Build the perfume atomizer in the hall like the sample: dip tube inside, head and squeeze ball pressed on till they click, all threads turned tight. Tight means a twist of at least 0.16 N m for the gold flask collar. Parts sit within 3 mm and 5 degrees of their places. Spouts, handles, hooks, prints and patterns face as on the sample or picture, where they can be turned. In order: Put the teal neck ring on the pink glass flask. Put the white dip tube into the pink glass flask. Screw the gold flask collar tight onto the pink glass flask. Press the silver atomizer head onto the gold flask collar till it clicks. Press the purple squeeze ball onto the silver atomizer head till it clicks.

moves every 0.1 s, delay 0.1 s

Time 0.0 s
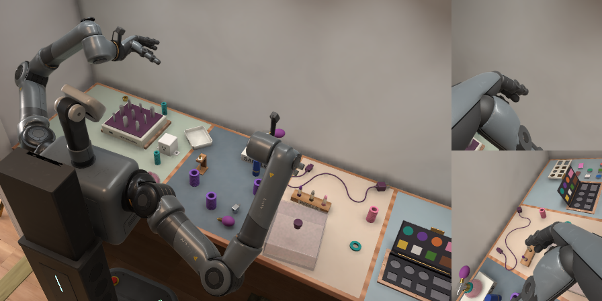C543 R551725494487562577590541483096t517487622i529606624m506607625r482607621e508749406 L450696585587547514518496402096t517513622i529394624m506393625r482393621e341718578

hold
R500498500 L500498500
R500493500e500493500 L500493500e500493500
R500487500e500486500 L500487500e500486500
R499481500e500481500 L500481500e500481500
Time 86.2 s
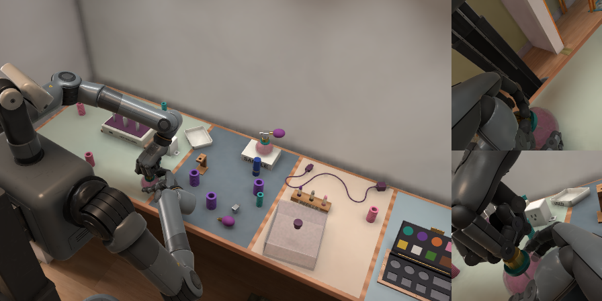C543 R442797531417545531535500594062t515505623i527582625m506585625r486543556e481762404 L442788530500600501569499572000t517463606i524450603m506455564r486457557e380709550

Rt503522499i501495500m499493499 Lt503484492i500507498m500500499
Ri501496500m498493500 L500500496t502487494i499505499m500501500r500500501
Rt504523499i501496500m498493500 L500502495499500500500t501498499i501494502m500501505r500502504
Ri501496500m498493500 L501503494t500510500i501483504r500503507
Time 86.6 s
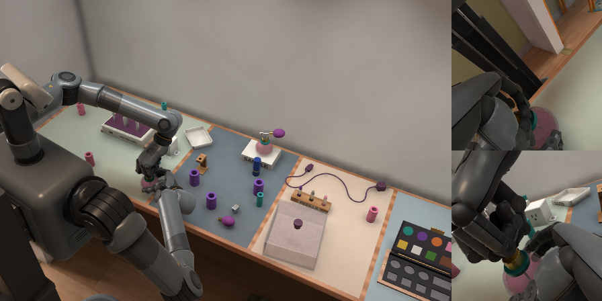C543 R442797531417545531535500594062t515505623i527582625m506584624r486543556e481761404 L442788530500600501569499572000t517462607i524451605m506455563r486457557e380709550

Ri501496500m498493499 Lt500515502i502479505m500501508r500501506
Rt504523499i501496500m498493499 L501502496500495500500t500516502i502477505m500500507r500500506
Ri501495500m498494499 L500503497500487500500t500509501i502479505r500500504
Ri501493499m498492499 L500502501500475500500i501489502
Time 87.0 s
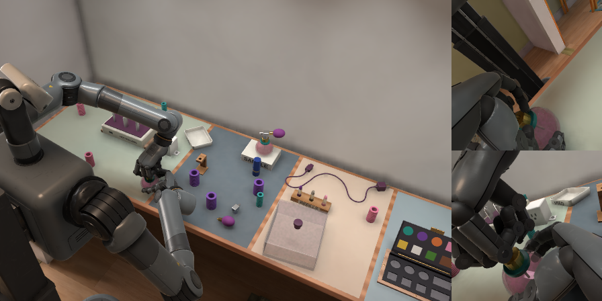C543 R442797531417546531535500594062t516506623i527584625m506585625r486543556e481761404 L442788529500600500567500574014t517475608i526433608m506457572r487459564e380710550

Ri501491499m498491499 L500500502500462500500t500500499i500501500m500500502e472498510
Ri501491499m498490499 L500499502500455499500i500505500
Ri501491500m498490499 L500499502500452499500
Ri501491500m498490499 L500499502499451499500i500503500e459495508
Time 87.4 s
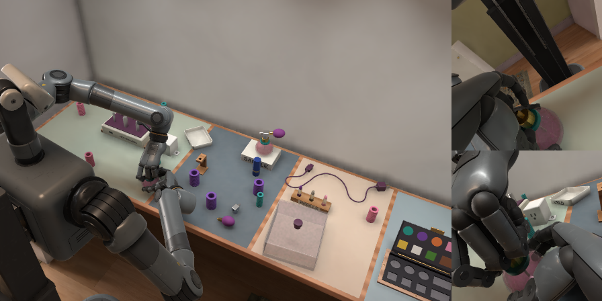C543 R442797531416546531535501594062t517507624i527585624m506586625r486543556e481762404 L442789529500600501524499597020t517478607i526427609m506456575r487460567e370710553

Ri501491500m498490499 L500499502499451499500
Ri501491500m498490499 L500500502500451500500
Ri501491500m498490499 L500501502500451500500e467482502
Ri501490499m498489498 L499500502500455499500
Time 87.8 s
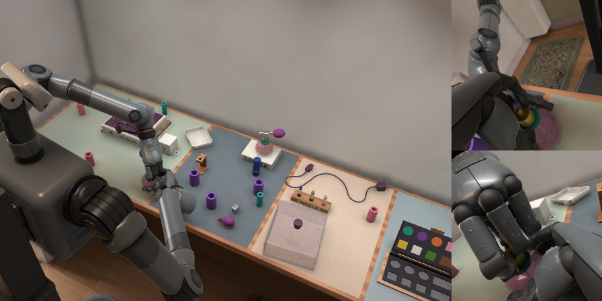C543 R442797531416546531535501594062t517508624i527585625m506586625r486543556e481761404 L443788530499600501454499589019t517478607i526428609m506456575r487460567e353706556

Ri501490499m498489498 L499499502500462499500
Ri501490499m498489498e501500499 L499500501500466499500i500501499e481496498
Ri501490500m498490499 L499501500500467499500
Rt501519498i501490500m498490499 L498502498500466500500i500501499
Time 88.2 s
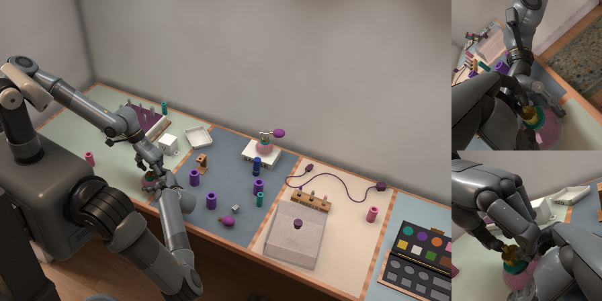C543 R442797531416546531535501594061t518508624i527585624m506586625r486543556e481761404 L443788530499600501412499548019t517478607i526429609m506456575r487460567e343700556

Ri501490500m498490499 L499501499500465500500i500501500
Ri501490500m498489499 L499501500501460499500i500501500
Ri501491500m498489499 L500501499501455499500
Ri501491500m498490499 L500501499501452499500
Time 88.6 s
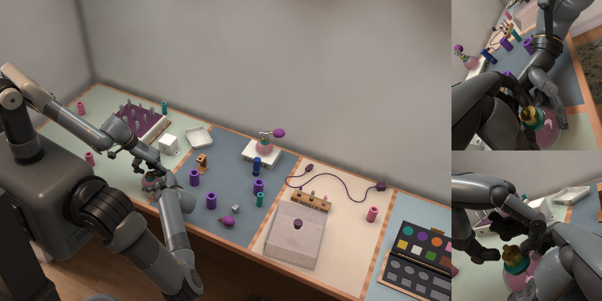C543 R442797531417546531535501594062t517508624i527585625m506586625r486543556e481761404 L442788530499600500400499497018t517478607i526430609m506456575r487460567e335714553

Ri501491500m498490499 L500501499501452500500i500499500
Ri501491500m498490499 L500500499501460500500
Ri501490500m498489499 L500500499501471500500
Ri501490499m498489498 L500500500501484500500
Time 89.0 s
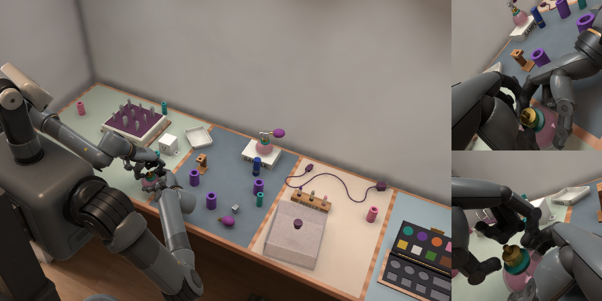C543 R442797531417546531535501594062t517508623i527585625m506587625r486543556e481761404 L442788530500600500424500435019t517478607i526429609m506456575r487460567e339731549

Ri501491499m498489498
Ri501491499m498489498
Ri501491500m498490499
Rt502517499i501493500m499492499
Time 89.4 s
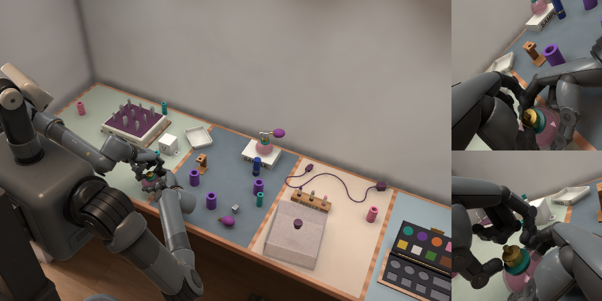C543 R442797531416546531535501594061t517507623i527585624m506586625r486543556e481761404 L442788530501600500434501425019t517478607i526429609m506456575r487460567e341734548

R500500500t501507500i500497500m499496500
R500501500t500499500i500500499m500501500
R500502500t500499500i500501500
Rt500499500i500502500m500502500
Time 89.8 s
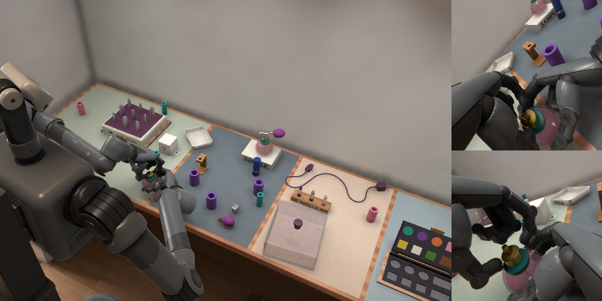C543 R442797531416546531535501594064t517506623i527586624m506587625r486543556e481761405 L442788530500600500434501425019t517478607i526429609m506456575r487460567e342734548

Rt499498500i500502500m500502500 L500500501
Rt499496500i500504500m500504500r500500501 L500500502e501496502
Rt499492500i501508500m500508500r500499505 L500500503
Rt500495500i501506500m500505500
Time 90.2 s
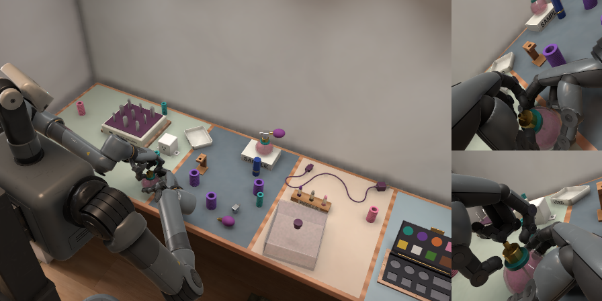C543 R442798531416546531535501594071t517503624i527590624m506591625r486543557e481761405 L442788530500600500433501425019t517478607i526429609m506456575r487460567e342733548

Rr500499505 L500499502
Rr500499505
Rr500499505
Rr500499504
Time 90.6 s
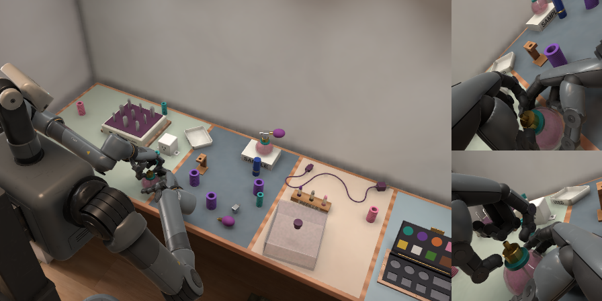C543 R442798531416546531535501594080t517499623i528595624m506595625r487541563e481761405 L442788531500600500433500425019t517478607i526429609m506456575r487460567e341733548

Rt500502500i500497500m500499499 Lt500499500i500501500
R500500499t500506500i499493500m500495499 Lt500495500i500505500
R500499499m500495500 L499499499
Rt500505500i499493500m500495500 Li500505500
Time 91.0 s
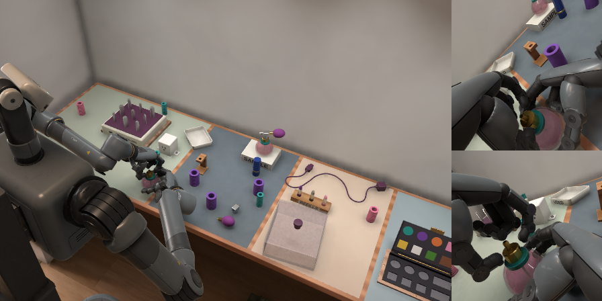C543 R442798531416546531535501594072t517502623i528590624m506592624r487540566e481761404 L442788531500600500433500425015t517476607i526432609m506456575r487460567e341733548

Rt500505500i499493500m500495500 Li500505500
Rt500505500m500495500 Lt500499500i500505500
Rt500501500i500499500m500499500 Lt500504500i500505500
Rt501511500i500495500m500496500r500500499 Lt501496499i500504498m500500498r500500499
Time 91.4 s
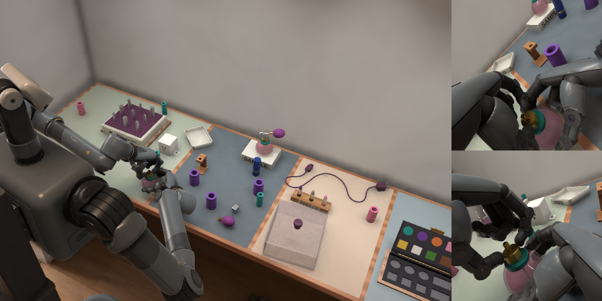C543 R442797531416546531535501594064t517505623i527585624m506587624r487540566e481761404 L442788531500600500433501425011t517474608i525437609m506456575r487460567e341733548

Rt501526498i499488500m500490499r500500497 L500500500500501500500t501487495i499510494m500501497r500500497
Rt502538493i499482498m500483497 L500500500500506500500t502479492i499515490
Rt503537494i499482498r500500497 L500500500500511500500i499516490m500500497r500500497
Rt503537493i498480498m500481497r500500497 L501500501500515500500t502480491i499519489m500500497r500500497
R500500500 L501500501499516500500m500500497r500500497
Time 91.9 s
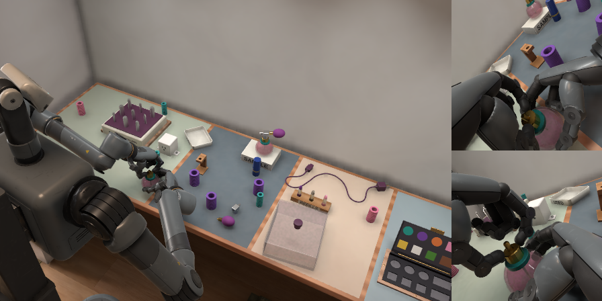C543 R442797531417546531535500594060t516509624i527584624m506587624r487540563e481761404 L442788531500600501428501431009t518472607i525437609m506457572r487460564e340731549

Rr500500497 L500500500499511500500m500500497r500500497
L500500500500505500500m500500497r500500497
Rr500501497
Lm500500497r500499498
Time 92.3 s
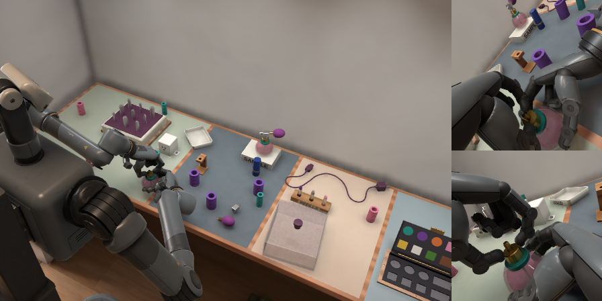C543 R442797531417546532536500593060t517508624i527584625m506586624r487540560e481762404 L442787531500600500418500443009t520472608i525437609m506457568r487460560e337728550

Rt502532494i499483498m500484497 Lt500483492i499517490
Rt501513499i499493499m500493499r500499500 L500501500500499500500t499493497i499508496m500500499
R500500500500498500500t500499500i500501500m500500501r500499501 L500501500500496500500t500501500i500499500m500500502r500501501
Rt500499500m500501500
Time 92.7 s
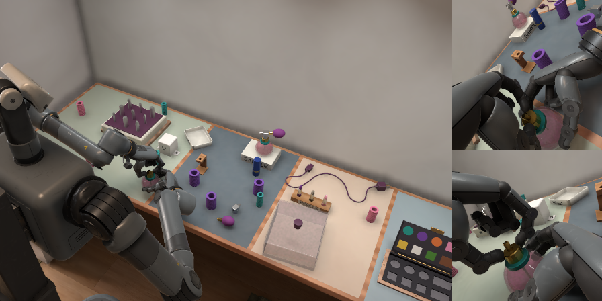C543 R442797531417546532536500593061t517508624i527584625m506587624r487541558e481762404 L442787531500600500419500442009t520472608i525437609m506457566r487459558e337728549

Rt500499500i500502500m500502500r500500501 L500501500500499500500t500502500i500498500
Rt500499500i500502500m500502500 Lt500503501i500497500
Rt500496500i500504500m500504500r500500501 L500500500t500505500i501495500
Rt500490500i501509500m500509500r500500504 L501492500500502500500t499508500i501491500m500500503r500500504
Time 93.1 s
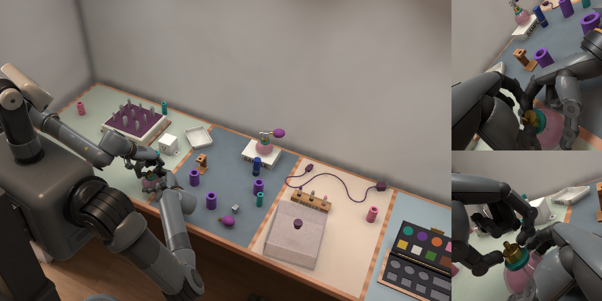C543 R442798531416546530534500594066t517505624i527587625m506589624r487540559e482761404 L442788531500600500421500439012t520475608i526435609m506457568r487460559e338729549

Rt500487500i501513500m500514500r500500505 L501482499500505500500t498505500i501494500m500500505r500500505e499486505
R506495498t500491500m500510500r500500505 L501476500499507499500t498502500m500500505r500500506
R513488495m500503500r500500504 L502476502497508498500m500499504r500500504
R518483493500501500500 L506480505495510497500
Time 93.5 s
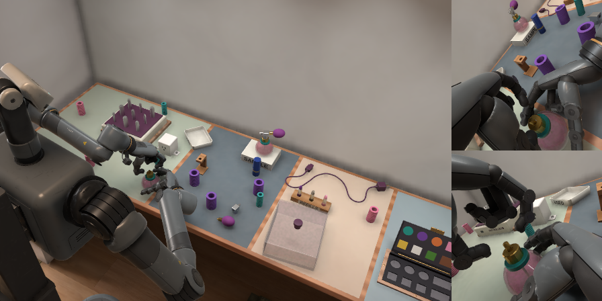C543 R443797531416546530534500594092t516492623i528600625m506602625r487540564e483760404 L442782531500600500417500444022t518481608i526427609m506457572r487460564e337725551

R522480492m500499500 L510484509494513497500
R525476491499499498500 L512488512492515497500m500500501r500500501
R529472492498498494500 L514489515492515496500
R532469493497498492500 L513489516492515497500
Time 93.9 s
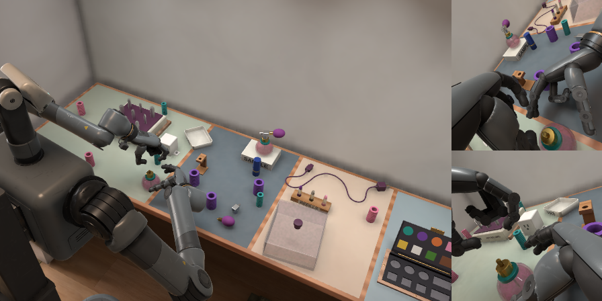C543 R452789527417547530535500594092t516492623i529601625m506601625r487540566e489754400 L446775534503600491408499461023t518481608i526427609m506456574r487460566e334717552

R535467493497498490500 L511488517492515497500
R538467493497498490500 L510488517491515498500e507478505
R540469494497498490500 L508488517491515498500e512478505
R542474494496498489500 L506488517492514499500
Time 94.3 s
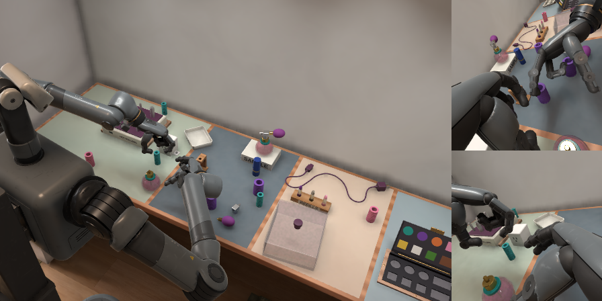C543 R468775524424559526532500595092t516492623i529601625m506601625r487540566e498742397 L451770541503597478402499482022t518481608i526427609m506456575r487460567e336709554

R544478493496497489500 L504489515493513499500
R546483493497497490500 L503492511494511499500
R547488492497498490500 L502494508496508500500
R548494492497498489500 L500497504498504500500
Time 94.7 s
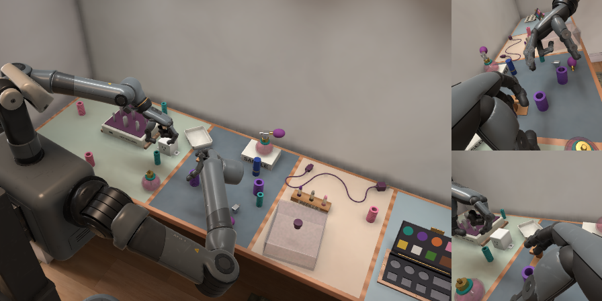C543 R487766521433572520529500596092t516492623i529601625m506601625r487540566e504731397 L453766547500595468400500501022t518481608i526427609m506456575r487460567e341706555

R548500491497498489500
R545505492497498490500 L499500500
R541508493497498491500
R532507495498499493500 L500500500
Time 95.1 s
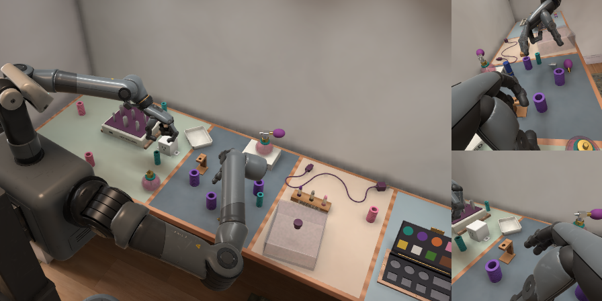C543 R508766517445582515526500596092t516492623i529601625m506601625r487540566e506727399 L453765548499594466400500505022t518481608i526427609m506456575r487460567e342706556

R523506496499499494500
R512504497
hold
hold
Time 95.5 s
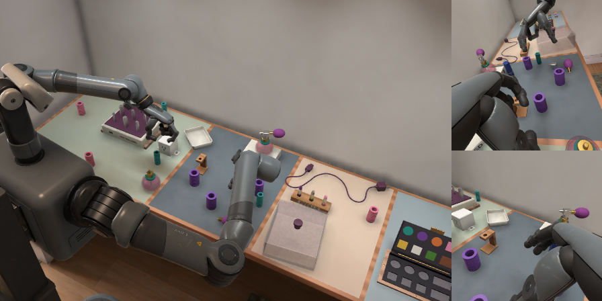C543 R519769515451586513525500597092t516492623i529601625m506601625r487540566e507727400 L453765548498594466400500505022t518481608i526427609m506456575r487460567e342706556

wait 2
Lt499501502i500498503m500500502
Lt499507510i501489512m500497518
Lt499520515i502476515m500480539
Lt500527511i502475510m500448545
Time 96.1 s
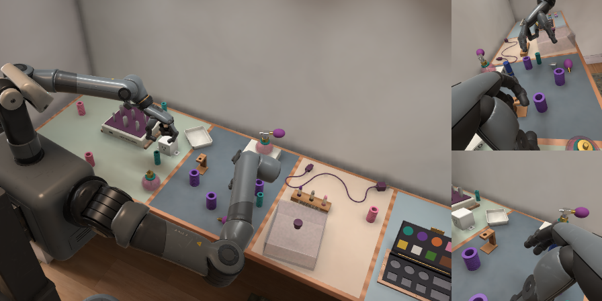C543 R518769515451586513525500597092t516492623i529601625m506601625r487540566e507727400 L453765548498594466400500505026t517483611i527423614m506457580r487460567e342706556

Lt500524504i502480502m500446531
Li501491499m500461511
Li500496499m500480500
hold
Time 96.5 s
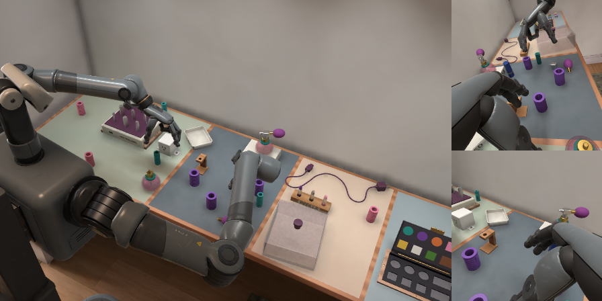C543 R518769515451586513525500597092t516492623i529601625m506601625r487540566e507727400 L453765548498594466400500505096t516511622i529395624m506402626r487460567e342706556

hold
hold
B500500493
B499500478
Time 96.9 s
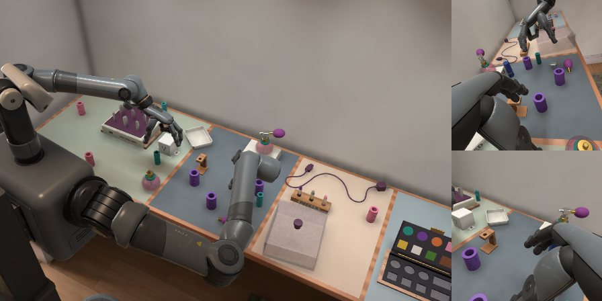C543 R518769515451586513525500597092t516492623i529601625m506601625r487540566e507727400 L453765548498594466400500505096t516512622i529394623m506394625r487460567e342706556

L501500499 B498500459
R502500498 L502500498500501501500 B497500443
R502500497500501500500 L502499497 B497500434
R501500497 B496500431
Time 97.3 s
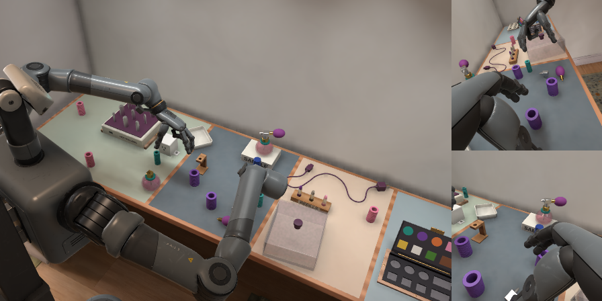C543 R527769497453587518537500593092t516492623i529601625m506601625r487540566e502727388 L466766538494594466402500518096t516512622i529394623m506394625r487460567e354706559

B496500434
L499500500 B497500442
R499499501 B498500455
B498500471
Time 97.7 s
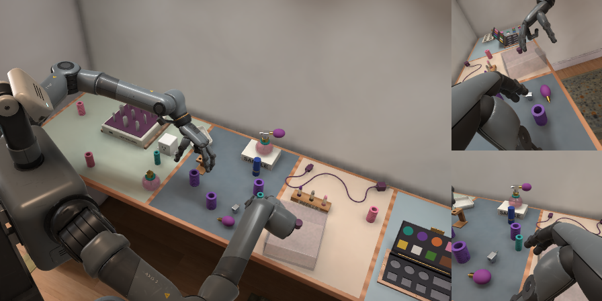C543 R535769468458587527554500584092t516492623i529601625m506601625r487540566e490726364 L483765519487594468407499536096t516512622i529394623m506394625r487460567e378706561

R500500502 L499500502
R499499503 L498500503
hold
hold
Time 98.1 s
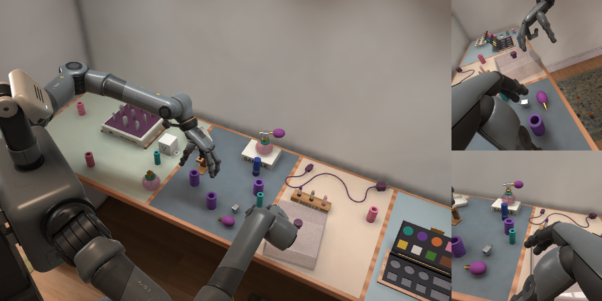C543 R536769463459587528557500582092t516492623i529601625m506601625r487540566e486726358 L486765516486594469408499539096t516512622i529394623m506394625r487460567e385706561

L500500499
hold
hold
hold
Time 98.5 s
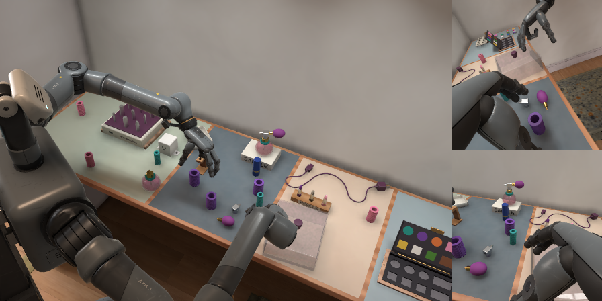C543 R536769463459587528556500583092t516492623i529601625m506601625r487540566e486726359 L486765516486594469408499539096t516512622i529394623m506394625r487460567e384706561

L501501500i500502501
L509505497501503500500t500495502i499510502m500506500
L520511493501506499500t500489502i499515501m500511500
L532517490502508499500i499511500m500512500
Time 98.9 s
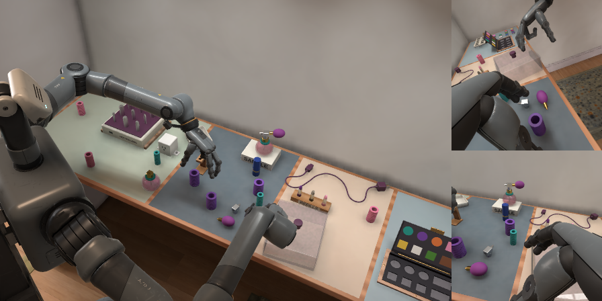C543 R536769463459587528556500583092t516492623i529601625m506601625r487540566e486726359 L488767515485594470409499542095t516510623i528401626m506397625r487460567e386707560

L540522488503510498500t500489500i500505498m500512500
L544524487503512498500t500490500i500505499m500512500
L544524487503512498500t500490500i499511500m500512500
L542522487503511497500t500489500i499512500m500512500
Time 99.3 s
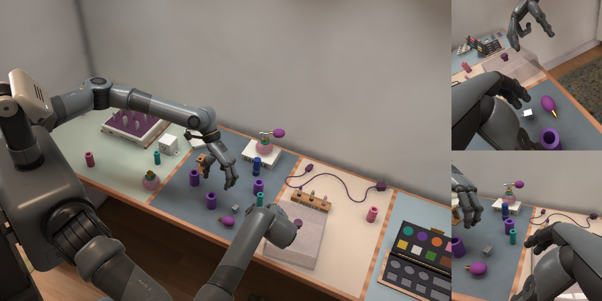C543 R536769463459587528557500582092t516492623i529601625m506601625r487540566e486726359 L505777510483595475417499556067t517496624i527412625m506413625r487460567e405715551

L538520488503510497500t500490500i499512500m500512500
L528515492502508497500t500491500i500505500m500505500
R499500501 L519511495502505498500t500491500i500505500m500505500
L510505498t500499499m500503499
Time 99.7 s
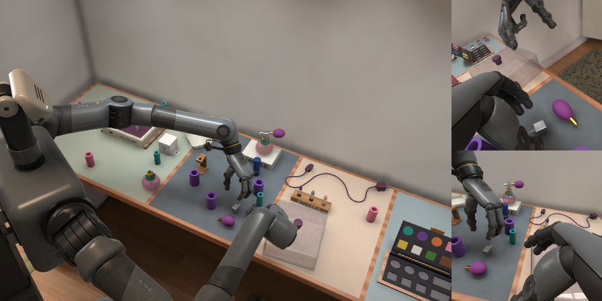C543 R536769463459587528557500582092t516492623i529601625m506601625r487540566e486726359 L519785506482596480425500566043t517484624i526424625m506424625r487460567e423719533

R499499501 Lt501488498i499509499m500510498r500500498
Lt500498500i500502500m500502500r500499500
Lt501490499i500505499m500504499r500500499
L500501500t500502501i500497500m500497501r500500501
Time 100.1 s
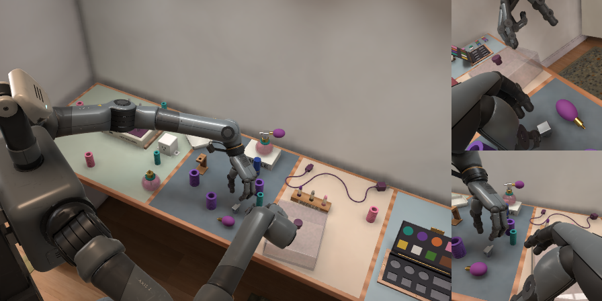C543 R536769463459587528556500583092t516492623i529601625m506601625r487540566e486726359 L520786506483597481426500567030t517477623i526430624m506430624r487459566e427719528

R500500499 L500510495500501500500
R500500499 L499519491m500497501e503505492
L498524491
L498524493t500501500
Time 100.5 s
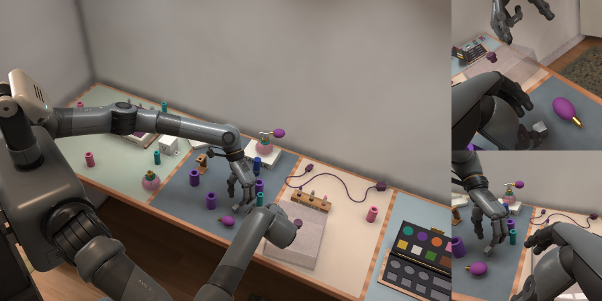C543 R536769463459587528556500583092t516492623i529601625m506601625r487540566e486726359 L520791503482597481426500568033t517478624i526428624m506428625r487460567e427721527

L497521495
L498515497
L499507499
hold
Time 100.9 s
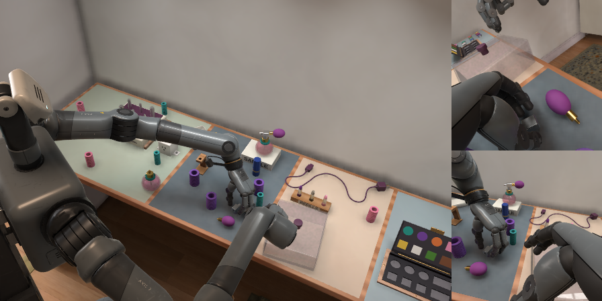C543 R536769463459587528556500583092t516492623i529601625m506601625r487540566e486726359 L519799501482597481426500568034t517478624i526428624m506428625r487460567e428724523

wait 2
L500500500
Lt500494500i500504500m500505500
L500501499
L499501499m500505500
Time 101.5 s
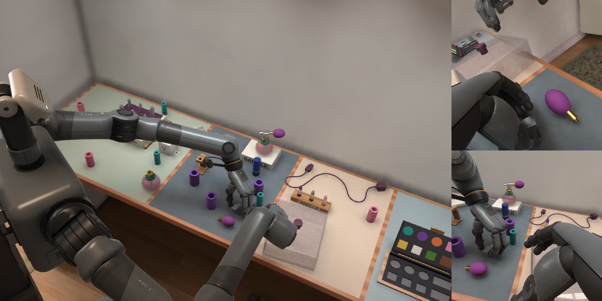C543 R536769463459587528557500583092t516492623i529601625m506601625r487540566e486726359 L519799501482597481426500568029t517476624i526429624m506430625r487460567e428725523

Lt500495500i500504500m500505500
Li500504500m500505500
Lt500496500i500504500m500505500
Lt500495500i500504500m500505500
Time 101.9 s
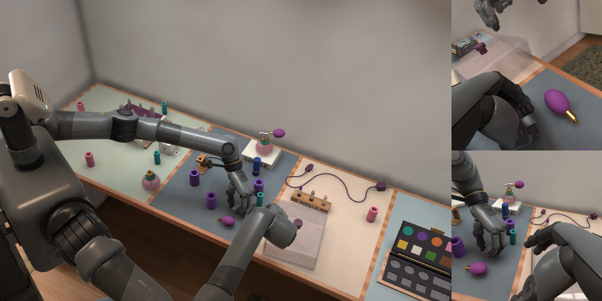C543 R536769463459587528556500583092t516492623i529601625m506601625r487540566e486726359 L519799501482597481426500568018t517470624i525434624m506436625r487460567e428725523

Lt500495500i500504500m500505500
Lt500500499i500504500m500500499
Lt500493497i500502499m500504498
Lt501480493i500506498m500509496r500500498
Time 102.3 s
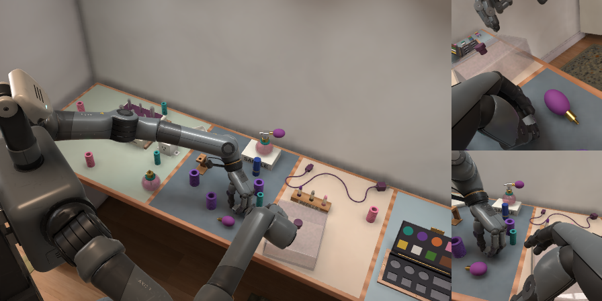C543 R536769463459587528556500583092t516492623i529601625m506601625r487540566e486726359 L519799501482597481426500568015t517470624i525437625m506438625r487460567e428725523

Lt503470488i499511496m500514494r500500497
Lt504469487i499514495m500515493
Rt500506500i499494500m500495500 L500495500500499500500t504471488r500500497
Rt500511500i499488500m500489500 L499487501500497500500r500500497
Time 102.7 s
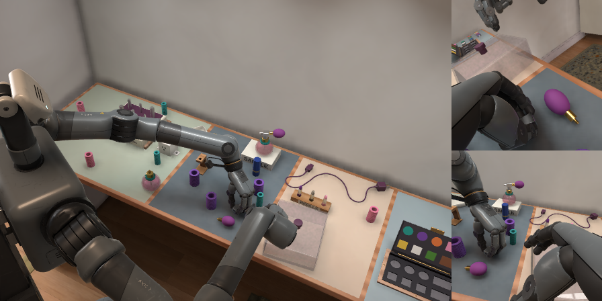C543 R536769463459587528556500583092t516493624i529601625m506601625r487540566e486726359 L519799501482597481426500568012t517466623i525437624m506439625r487460564e428725523

R496502505499499499500t500511500i499488500m500488500 L496482505500492500500
R490507513498498498500t500510500i499489500m500488500 L489482510500486500500r500500497
R482512523497497496500t500511500i500495500m500489500 L483486514500483500500e467488543
R474518532497496494500t500505500i500495500m500495500 L479489515499482500500
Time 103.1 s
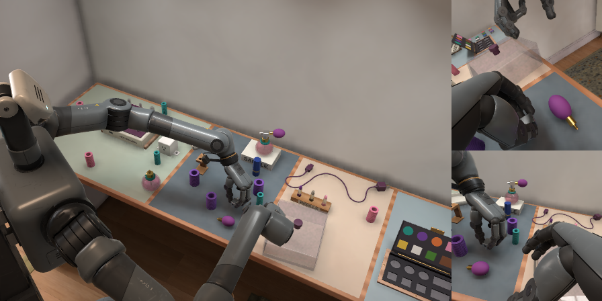C543 R534771466460588526555501584064t517506624i527586625m506587625r487540566e487727360 L516792504485597479417500556012t517466623i525437624m506439625r487460560e421723534

R471520536496496493500t500503500i500496500m500496500 L479491514499481500500r500499498
R472520535496496493500t500499500i500499500m500499500 L479493514499481500500
R478516528497496494500t501508499i500497500m500495499r500500499 L479494513499481500500
R483512520498497496500t500501500i500499500m500499500r500500501 L478494513499481500500r500499498
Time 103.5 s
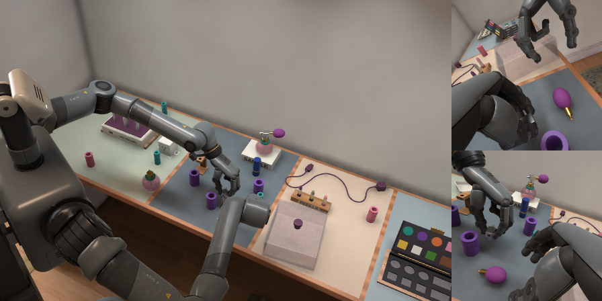C543 R522780481467593518549500587055t517510624i527582625m506582625r487540566e489733367 L508788510493597476405500531012t517466623i525437624m506439625r487459558e407717549

R490507512499498497500t500504500i500497500m500497500r500500501 L477494512499482501500
R496503505t500499500i500499500m500501500r500500501 L477495512500482501500
Rm500501500 L478495512500481500500
R500500499t500499500i500501500 L478494512500481500500
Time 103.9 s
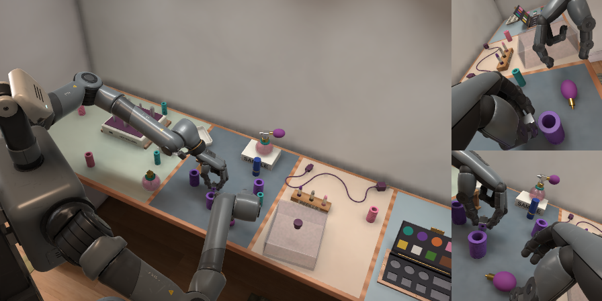C543 R519782486470594516547500588049t517514624i527580625m506579624r487540567e489736372 L498786515499597475400500504012t517466623i525437624m506439625r487458556e394714557

L477495512499481500500
L477495511499481500500
L477495511500481501500
R500500501 L477494511500481501500
